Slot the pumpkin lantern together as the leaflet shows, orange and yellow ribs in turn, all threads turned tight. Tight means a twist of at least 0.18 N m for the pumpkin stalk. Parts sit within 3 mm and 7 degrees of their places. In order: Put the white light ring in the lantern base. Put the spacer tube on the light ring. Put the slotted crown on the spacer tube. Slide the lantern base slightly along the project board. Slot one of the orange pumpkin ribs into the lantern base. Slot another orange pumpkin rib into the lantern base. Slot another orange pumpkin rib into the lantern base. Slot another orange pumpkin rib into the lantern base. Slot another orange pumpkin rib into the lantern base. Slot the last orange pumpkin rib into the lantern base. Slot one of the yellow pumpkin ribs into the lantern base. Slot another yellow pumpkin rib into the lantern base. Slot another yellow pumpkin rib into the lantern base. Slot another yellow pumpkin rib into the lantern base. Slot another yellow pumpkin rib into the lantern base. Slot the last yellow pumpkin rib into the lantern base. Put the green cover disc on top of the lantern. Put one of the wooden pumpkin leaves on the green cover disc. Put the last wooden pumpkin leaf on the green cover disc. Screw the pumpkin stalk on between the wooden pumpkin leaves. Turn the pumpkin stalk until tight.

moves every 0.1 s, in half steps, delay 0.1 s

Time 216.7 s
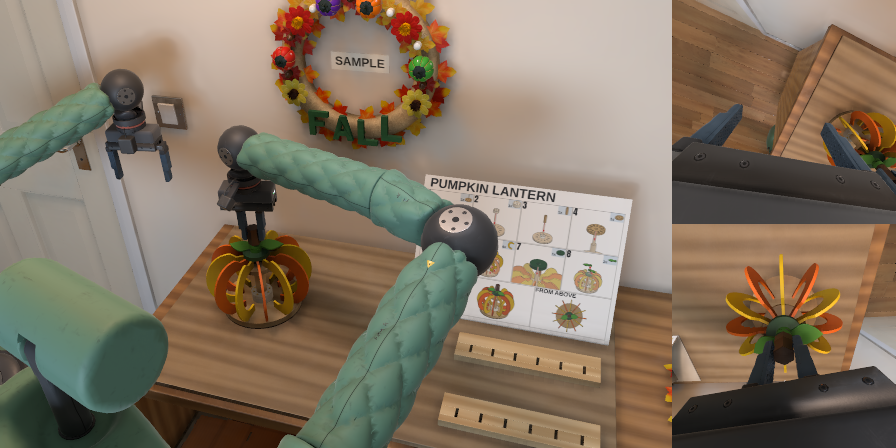C535 R447708539500600501403500523025e541653453 L381693582500600500598500482110e279678519

R500502497500612500500e478472502
R500502497500612500500
R500502497500610500500e478472502
R500502497500612500500
R500502497500612500500e474466500
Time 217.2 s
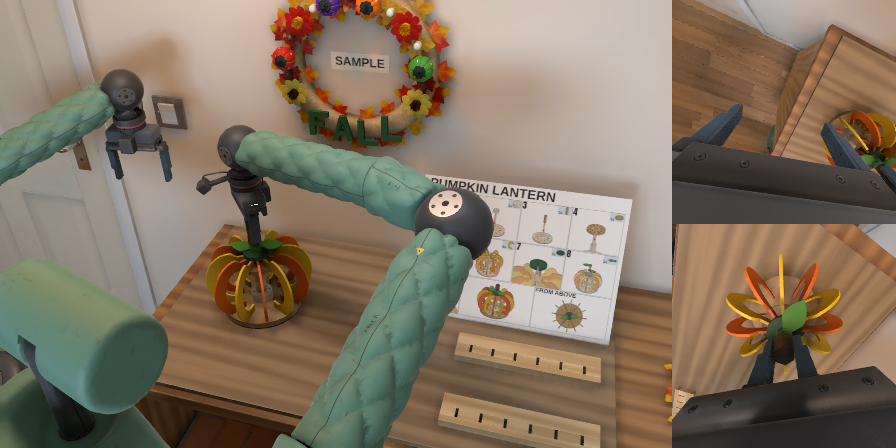C535 R447708539501600500472500596025e538643451 L381693582500600500598500482110e279679519

R500502497500610500500
R500502497499612498500e470466501
R500502497500610500500
R499502496500612500500e466462499
R500502497500612500500
